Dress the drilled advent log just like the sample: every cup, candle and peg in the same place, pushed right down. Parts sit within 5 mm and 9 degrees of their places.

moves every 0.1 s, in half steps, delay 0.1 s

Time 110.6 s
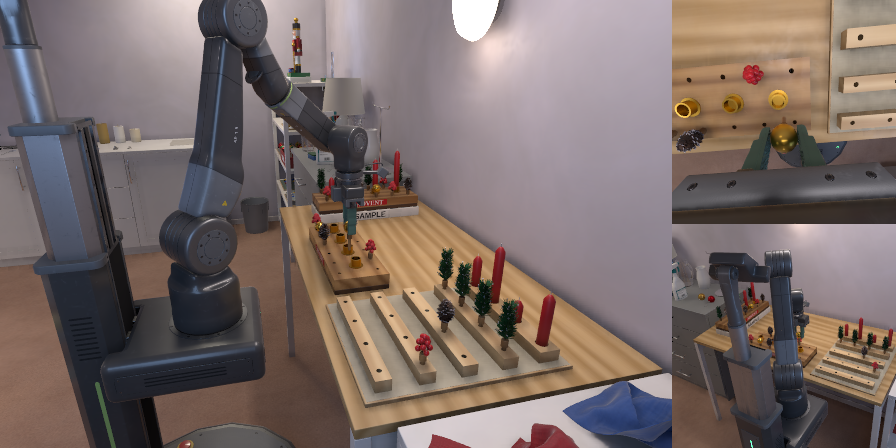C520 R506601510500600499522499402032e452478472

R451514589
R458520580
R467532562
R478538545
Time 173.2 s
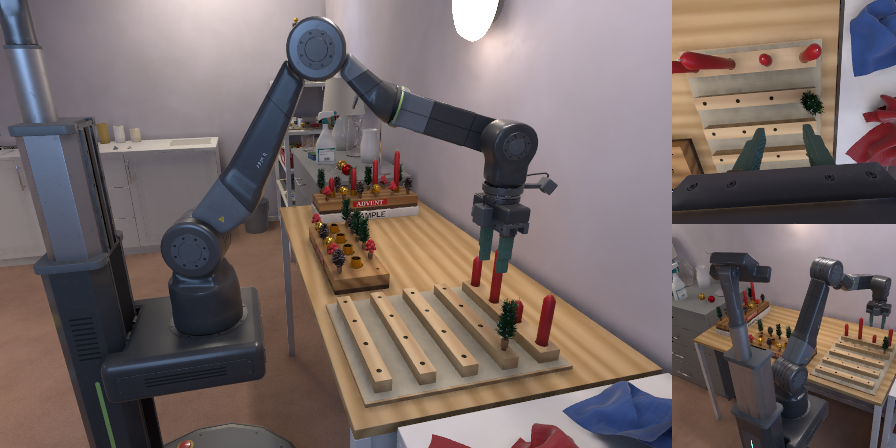C520 R577591426500600501522501402046e496495443

R521536459
R509534478
R503526490
R499514497
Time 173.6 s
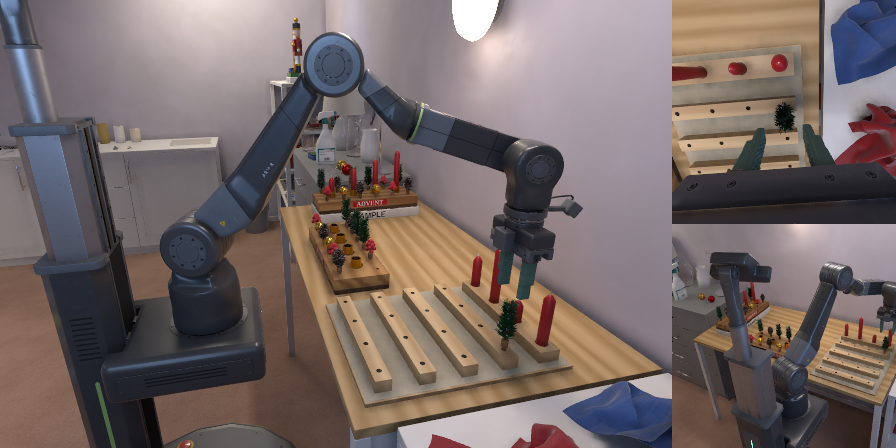C520 R582599418500600500522500402046e501500440

R497504501
hold
hold
hold
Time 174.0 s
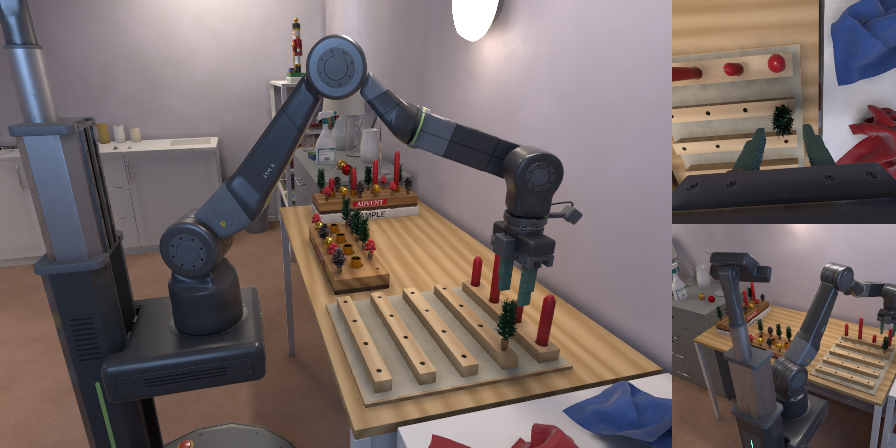C520 R582600418500600500522500402046e502500440

hold
R498498504
hold
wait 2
R496514503
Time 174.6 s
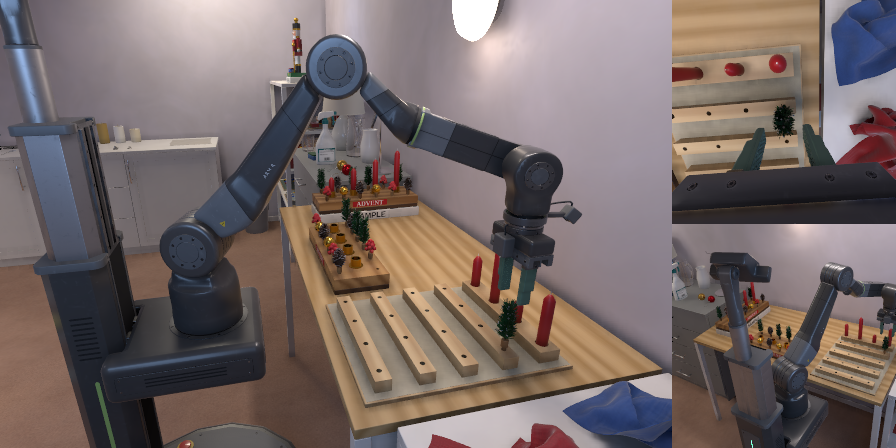C520 R582600418500600500522500402046e502500441

R496532503500500500497
R499548502
R499554502
R497556501
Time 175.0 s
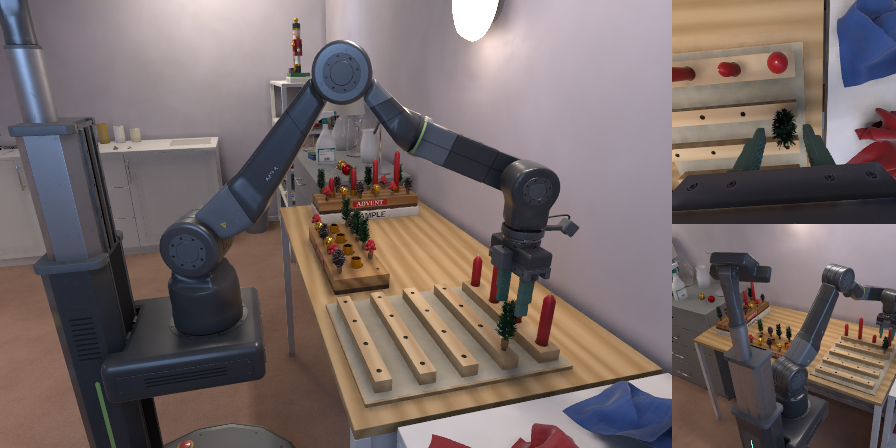C520 R582610419500600500522500402044e505503441

R497550501500500500497
R497538501
R497524501500500500497
hold
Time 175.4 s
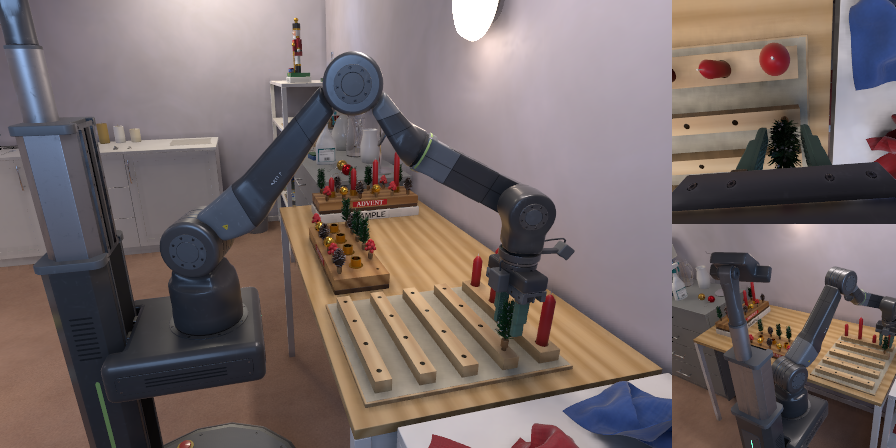C520 R581618419499600500522500402038e509507440

R497502501501500498497
hold
R498498499498500499497
hold
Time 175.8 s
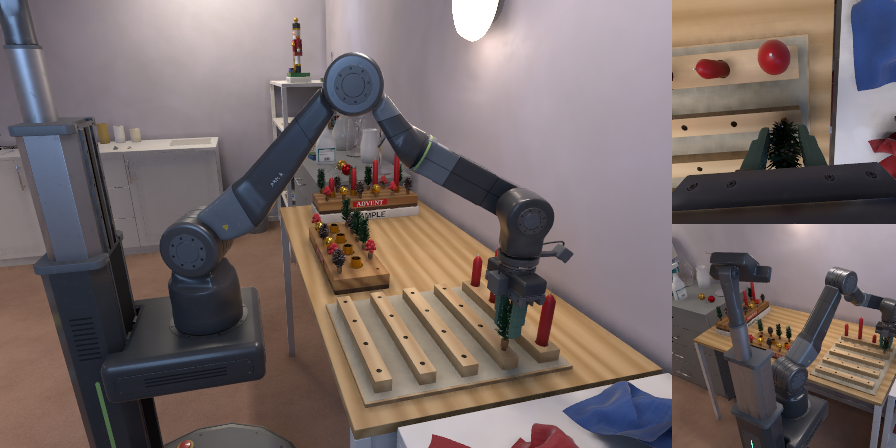C520 R581619419500600500522500402032e509507440

R499498502500500500497
hold
R497486501
R497470501
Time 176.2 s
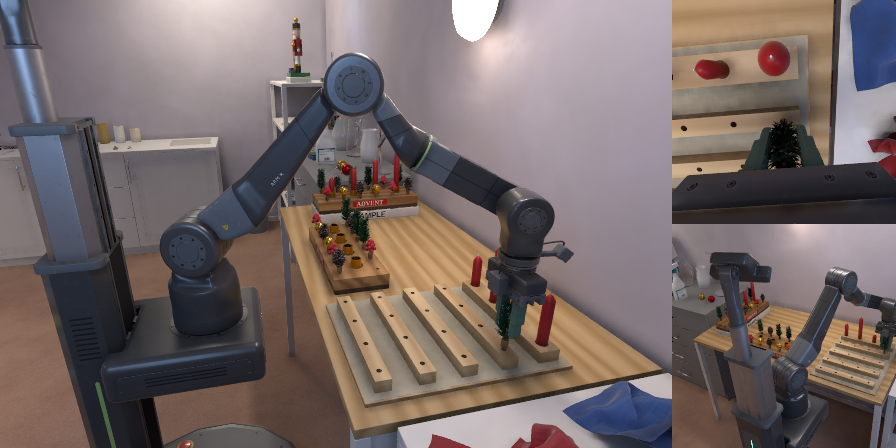C520 R581618419500600500522500402030e508506440

R497452501
R498440504
R489432517
R476432535
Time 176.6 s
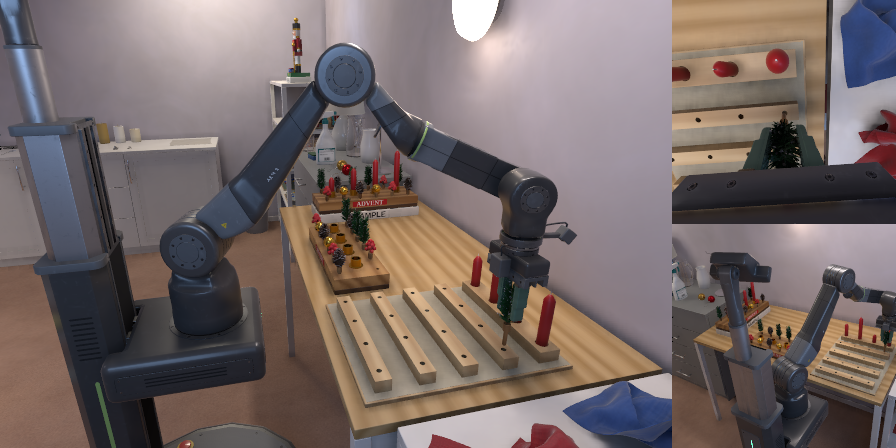C520 R581606420500600500522500402030e503501441

R462446559
R450466578
R444484590
R441494591
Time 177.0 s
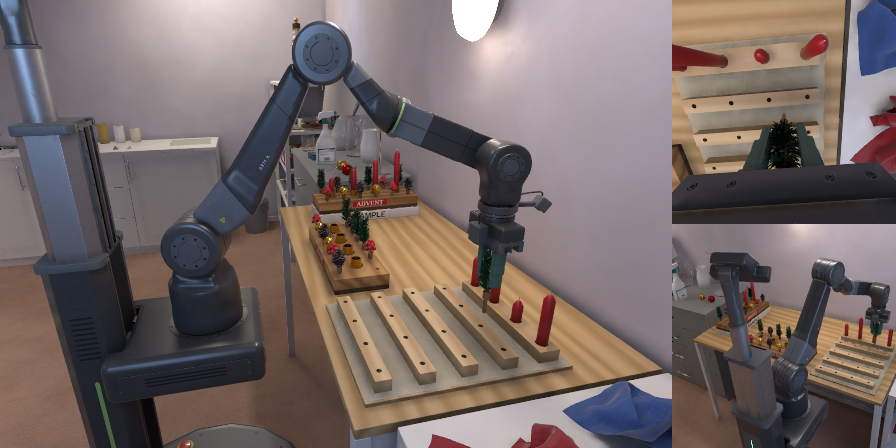C520 R571598435500600500522500402030e492492448

R441498591
R443498592
R442496594
R441496591
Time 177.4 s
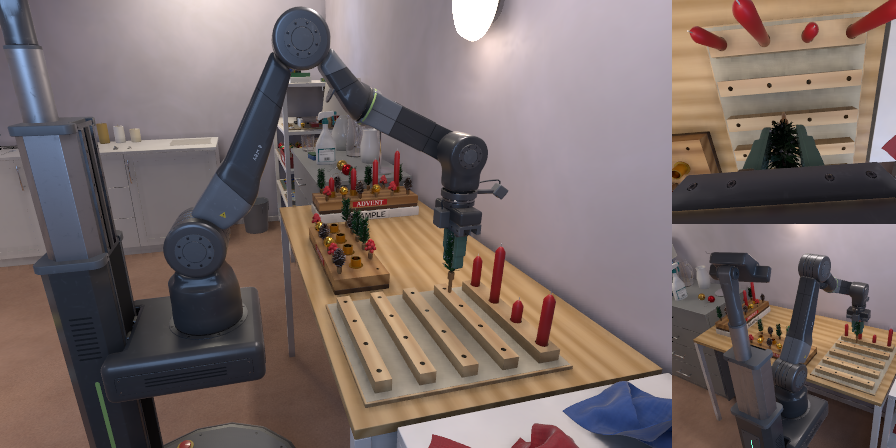C520 R559598455500600500522500402030e482487456

R441498591
R441498591
R441498591
R442498589
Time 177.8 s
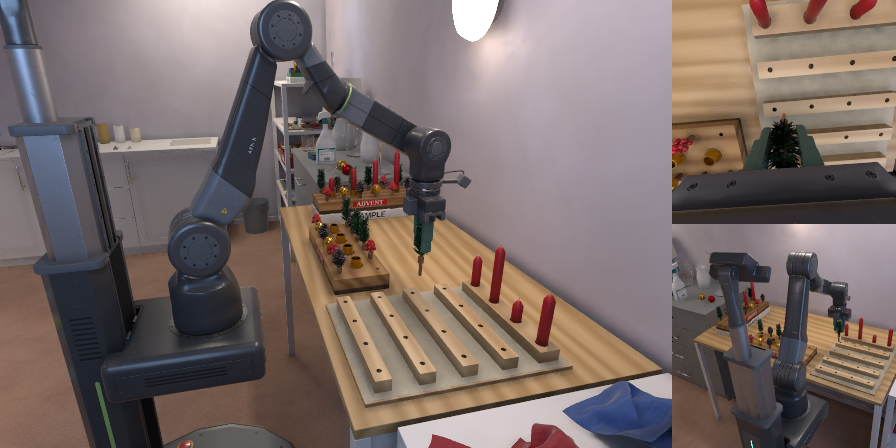C520 R547598475500600500522500402030e473483463

R444498590
R442498589
R444506584
R452516574
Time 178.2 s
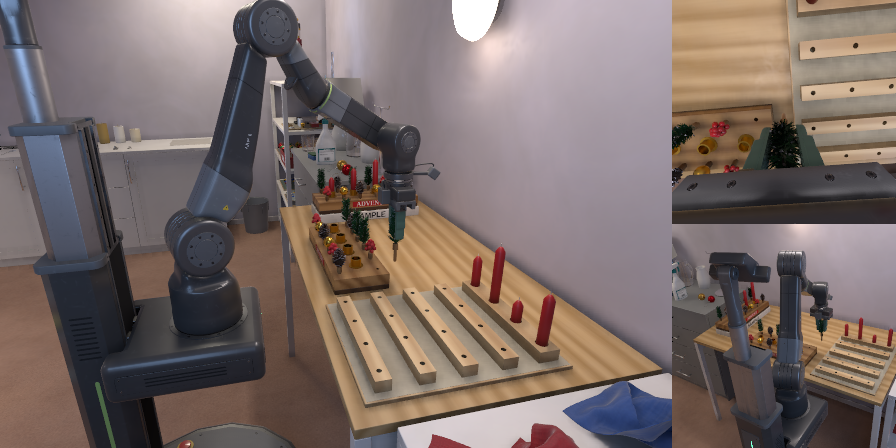C520 R535598494500600500522500402030e466482469

R464528558
R472536542
R481536524
R490530511
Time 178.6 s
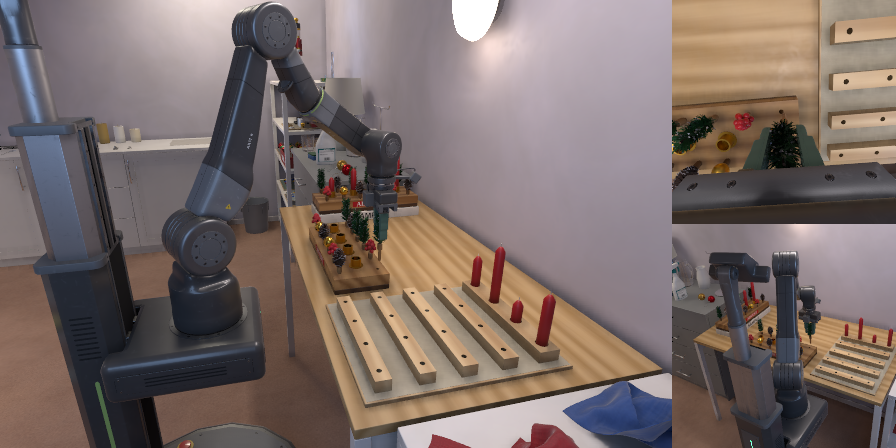C520 R529605504500600500522500402030e467484475

R497516501
hold
hold
hold
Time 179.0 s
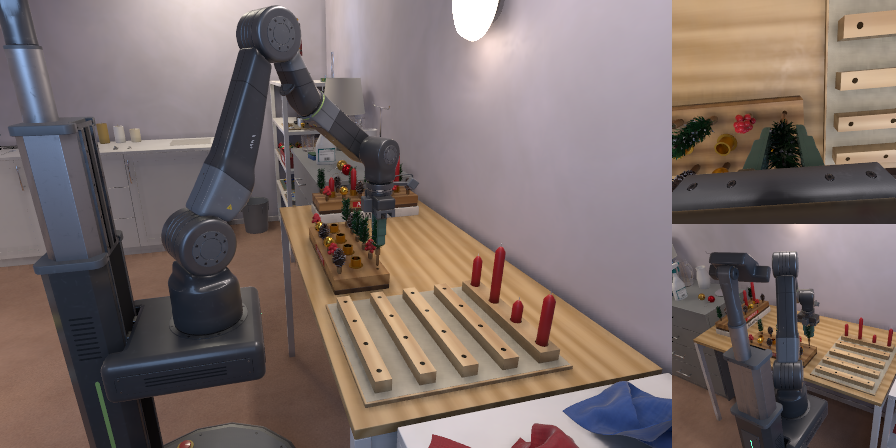C520 R528608504500600500522500402030e468484476

hold
hold
R499500497
hold
hold
R499498497
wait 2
R498504499
R499510497
R499516497
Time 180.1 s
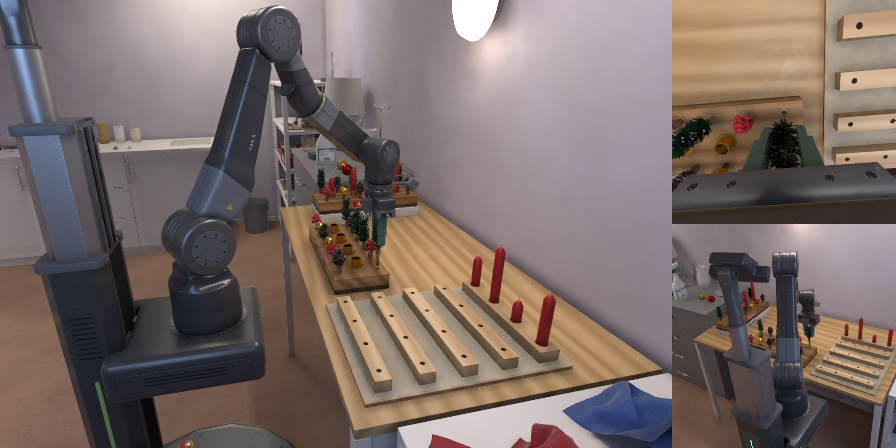C520 R528609504500600500522500402030e469485477

R501520498
R500528500
R498532499
R498530499
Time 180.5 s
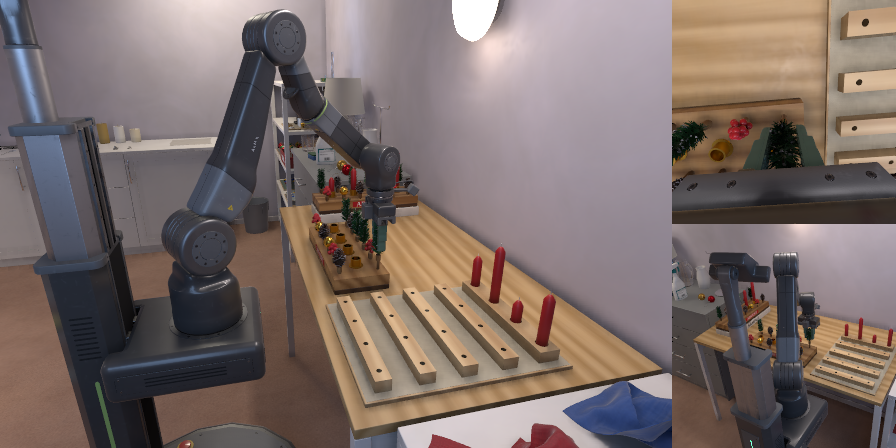C520 R529614504500600500522500402030e472487479

R498522499
R499512497
hold
hold
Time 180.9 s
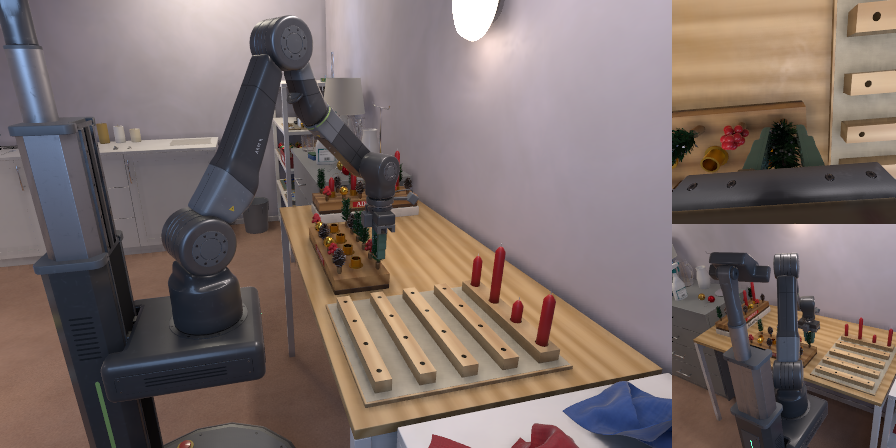C520 R529618504500600500522500402030e474488480

hold
R498500499500500500516
R498498499
hold
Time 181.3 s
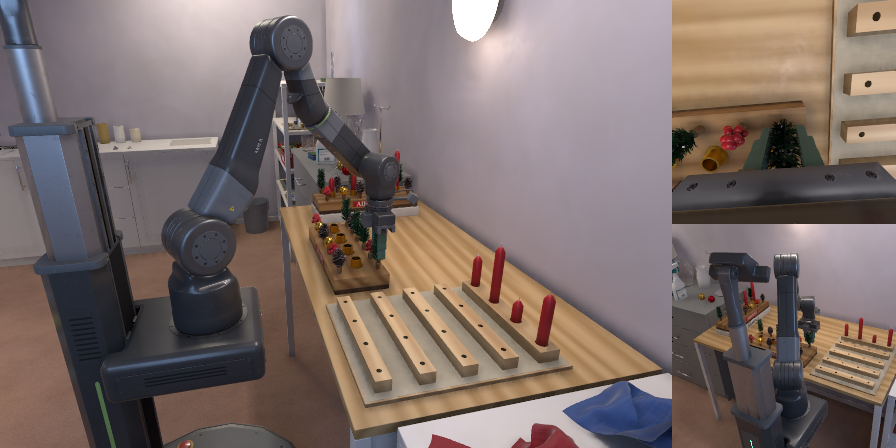C520 R529618504500600500522500402030e474488480

hold
hold
hold
hold
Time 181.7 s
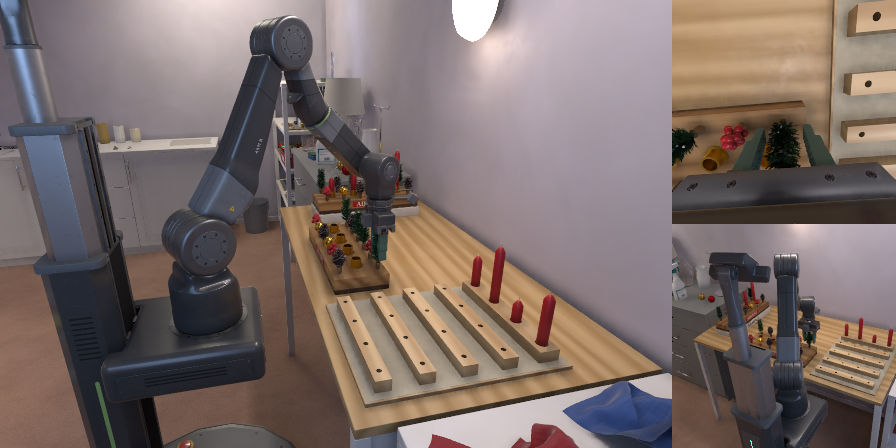C520 R529618504500600500522500402046e474488480

R499484497
R499466497
R498448499
R498436499
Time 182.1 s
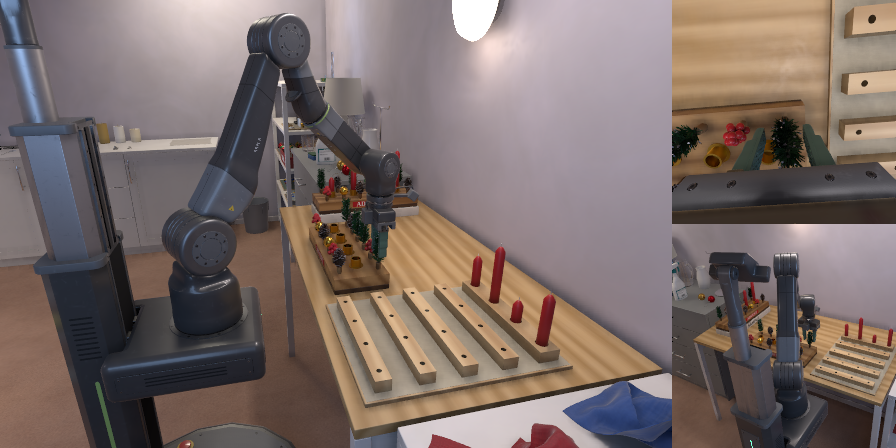C520 R529613504500600500522500402046e470486478

R500422496
R507416490500500500488
R530422472
R554438451
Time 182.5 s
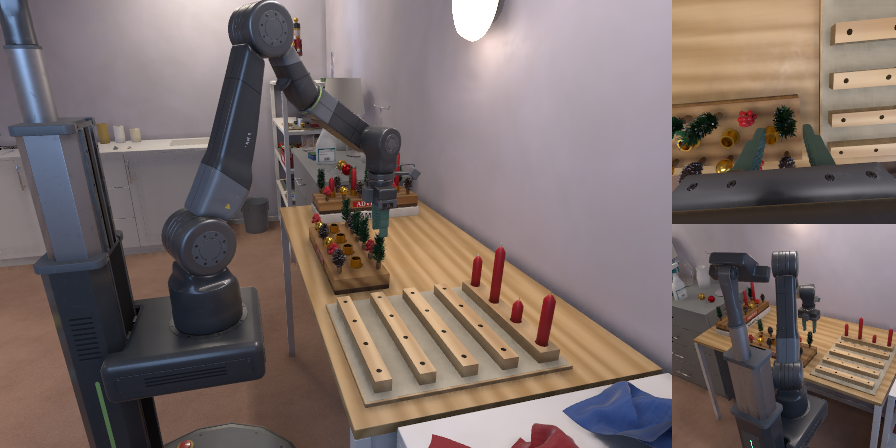C520 R530597502500600500522500403046e463481471

R572462436
R579482428
R581494427
R581496427
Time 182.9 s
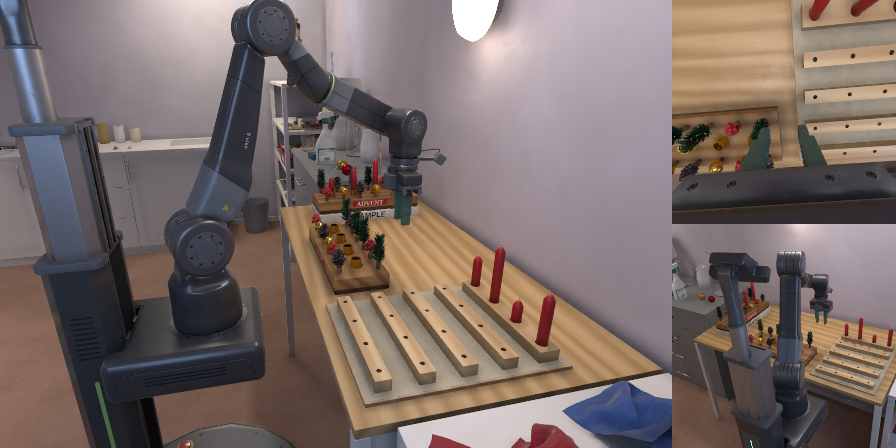C520 R546589489500600501522501402034e471483466

R581496427
R581496427
R580496426
R581496427
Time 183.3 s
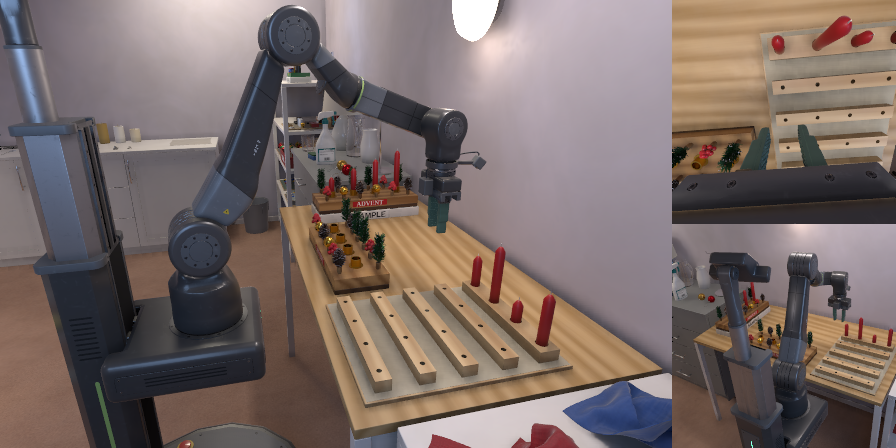C520 R566589471500600501522501403034e484488462

R581496429
R581496429
R579498428
R579504428
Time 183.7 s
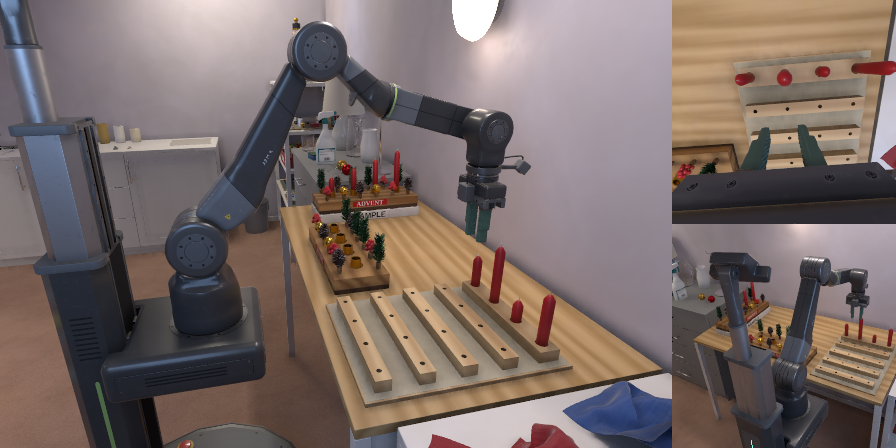C520 R581588458500600501522501403034e497497457

R573524434
R564546443
R541568462
R517578484
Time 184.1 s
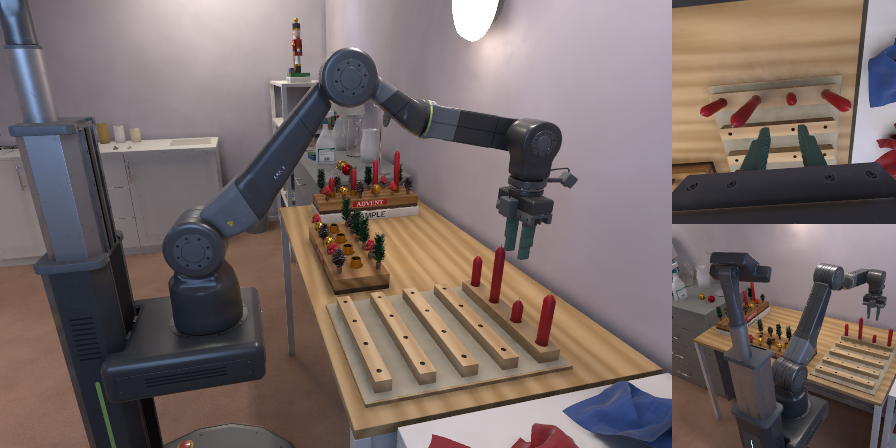C520 R597595444500600501522501403034e510508452

R503572499
R499562502
R497546501
R496530500
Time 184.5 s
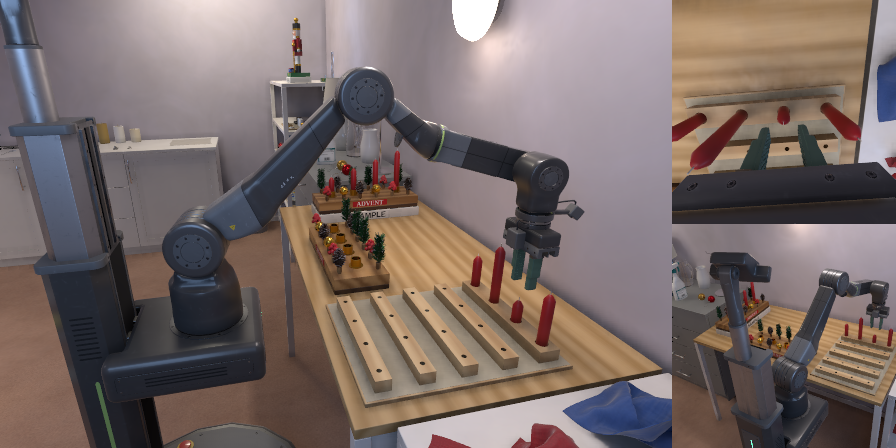C520 R598611443500600500522500403034e514513453

R497512501
hold
hold
hold
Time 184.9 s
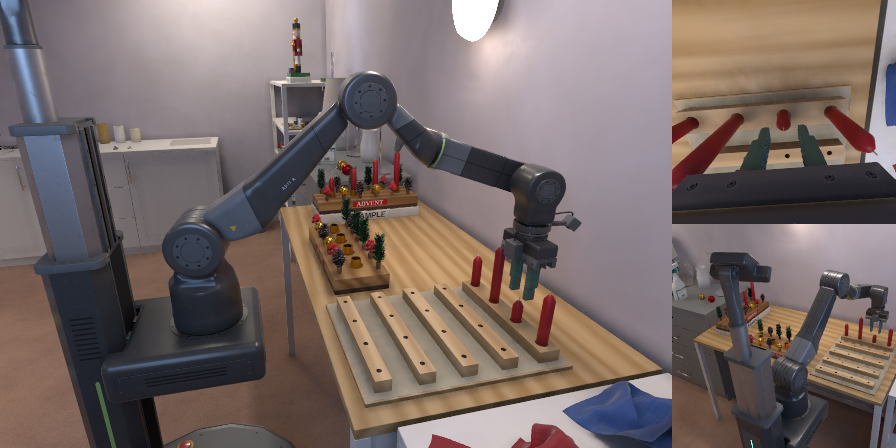C520 R598613443500600500522500402034e515514453

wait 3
R499498502
hold
R497498501
hold
R497500501
R497510501
R497522501500500500497
R497534501
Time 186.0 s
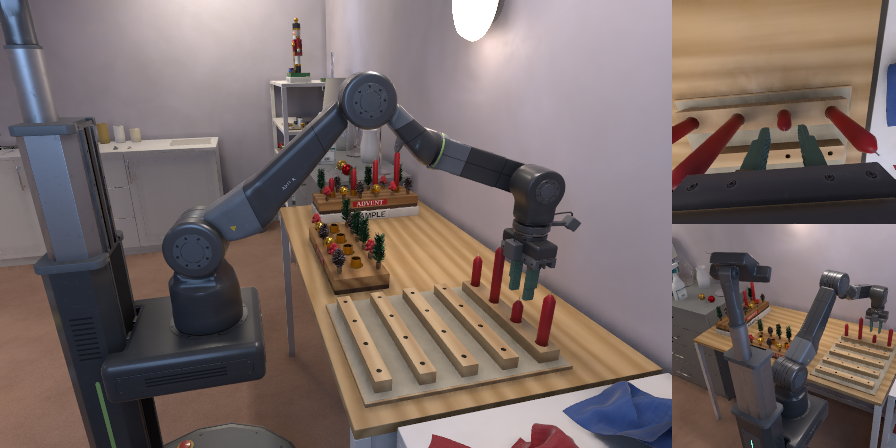C520 R598615444500600500522500402034e515515453

R497540501
R497540501
R498536499500500500497
R498526499
